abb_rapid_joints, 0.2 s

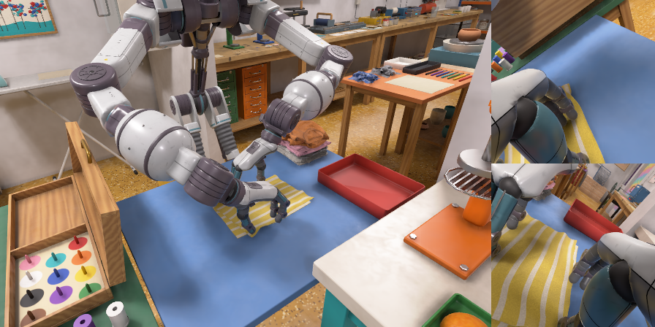R joints 89 44 -82 63 127 -64 -86, 795 -256 27, 0 16 -99, 5 99 16, 56, tips 21 20 153, 30 96 155, 6 96 154. L joints 86 18 -86 88 81 -51 -26, 636 -196 21, 0 0 -100, 0 100 0, 56, tips 22 -20 153, 30 -96 155, 6 -96 155. Torso joints 487. Base. Camera 1302 -621 585, -73 46 -51, 55 83 -5
T_ROB_R: MoveAbsJ [88.6,43.6,-82.4,62.8,127.1,-63.8,-85.7], vmax, fine, tool0;
T_ROB_R: g_MoveTo 56.0;
T_ROB_R: Set_thumb [21.2,20.0,152.8];
T_ROB_R: Set_index [29.7,96.4,154.5];
T_ROB_R: Set_middle [5.8,96.3,154.2];
T_ROB_L: MoveAbsJ [86.5,17.6,-86.0,87.7,81.4,-50.8,-26.2], vmax, fine, tool0;
T_ROB_L: g_MoveTo 55.9;
T_ROB_L: Set_thumb [21.6,-19.8,153.4];
T_ROB_L: Set_index [29.6,-96.3,155.0];
T_ROB_L: Set_middle [6.1,-95.9,154.5];
Set_torso [487.4];
Set_base [0.0,0.0,0.0];

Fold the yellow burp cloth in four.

T_ROB_R: MoveAbsJ [88.4,43.7,-82.1,62.6,127.2,-64.0,-86.1], vmax, fine, tool0;
T_ROB_R: g_MoveTo 56.3;
T_ROB_R: Set_thumb [21.2,19.0,152.8];
T_ROB_R: Set_index [30.0,96.6,154.5];
T_ROB_R: Set_middle [5.7,96.7,154.2];
T_ROB_L: MoveAbsJ [86.4,17.6,-86.0,87.6,81.4,-50.8,-26.2], vmax, fine, tool0;
T_ROB_L: g_MoveTo 56.5;
T_ROB_L: Set_thumb [20.6,-19.8,153.4];
T_ROB_L: Set_index [29.5,-96.6,155.0];
T_ROB_L: Set_middle [6.1,-96.2,154.6];
